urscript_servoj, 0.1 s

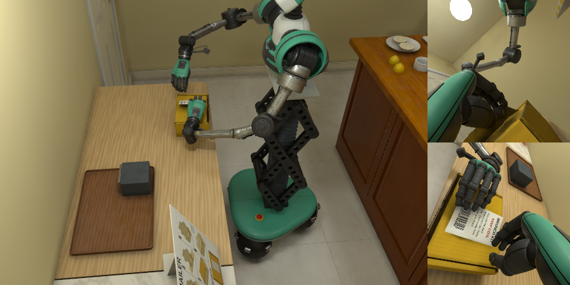R joints 55 45 -65 100 81 -59 -26, 464 -78 1012, 0 0 -100, 34 94 0, 10, tips 15 35 124, 21 59 125, 4 60 125, -12 60 121, -27 62 109. L joints 25 20 -32 63 -49 90 64, 392 17 982, -10 -90 -43, 28 39 -88, 0, tips 15 -41 124, 22 -52 125, 4 -52 125, -13 -51 122, -27 -50 109. Torso joints 398. Base. Camera 470 1578 2126, -7 -75 -66, -100 8 0
servoj([0.9629, 0.7874, -1.1260, 1.7422, 1.4109, -1.0218, -0.4458]) # right
rq_move(229) # right
set_thumb([0.015, 0.035, 0.124]) # right
set_index([0.021, 0.059, 0.125]) # right
set_middle([0.004, 0.060, 0.125]) # right
set_ring([-0.012, 0.060, 0.121]) # right
set_little([-0.027, 0.062, 0.109]) # right
servoj([0.4341, 0.3524, -0.5592, 1.0946, -0.8584, 1.5724, 1.1139]) # left
rq_move(255) # left
set_thumb([0.015, -0.041, 0.124]) # left
set_index([0.022, -0.052, 0.125]) # left
set_middle([0.004, -0.052, 0.125]) # left
set_ring([-0.013, -0.051, 0.122]) # left
set_little([-0.027, -0.050, 0.109]) # left
set_torso([0.398])
set_base([0.000, 0.000, 0.0000])

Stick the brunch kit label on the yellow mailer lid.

set_ring([-0.013, 0.061, 0.121]) # right
servoj([0.4338, 0.3527, -0.5596, 1.0944, -0.8591, 1.5727, 1.1131]) # left
set_thumb([0.015, -0.054, 0.120]) # left
set_index([0.021, -0.043, 0.121]) # left
set_middle([0.004, -0.050, 0.124]) # left
set_ring([-0.012, -0.049, 0.120]) # left
set_little([-0.027, -0.051, 0.109]) # left
set_base([0.000, 0.000, 0.0001])
